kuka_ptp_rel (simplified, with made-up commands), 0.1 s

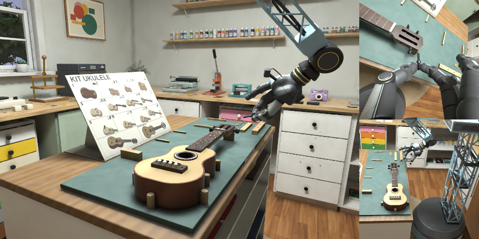R joints -26 86 -11 142 14 -84 89, 428 -9 129, 68 -11 -72, 26 -89 38, 3, tips 0 -15 175, 30 95 176, 0 11 178, -30 95 176. Torso joints 886. Base. Camera 256 908 307, 46 -86 -22, -88 -47 1

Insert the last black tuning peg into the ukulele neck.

PTP_REL {A1 -1.02, A2 1.26, A3 3.62, A4 -1.93, A5 6.77, A6 -2.10, A7 0.72}
GRIP(0.5)
